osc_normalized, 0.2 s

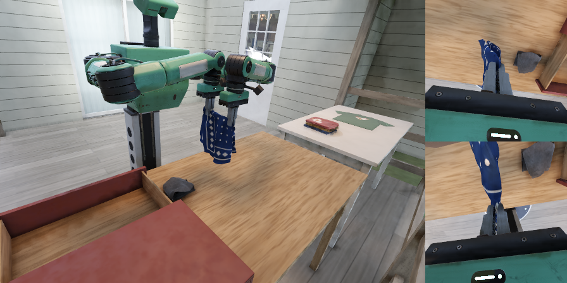R 442 57 1113, -1 0 -100, 0 -100 0, 4. L 575 58 1110, -1 0 -100, 1 -100 0, 3. Base. Camera 1082 -506 1391, -66 61 -44, 66 75 7

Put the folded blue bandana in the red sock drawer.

[0.000, 0.003, 0.000, 0.000, 0.000, 0.000, 0.91, 0.000, 0.003, 0.000, 0.000, 0.000, 0.000, 0.90, 0.000, -0.380, 0.000]
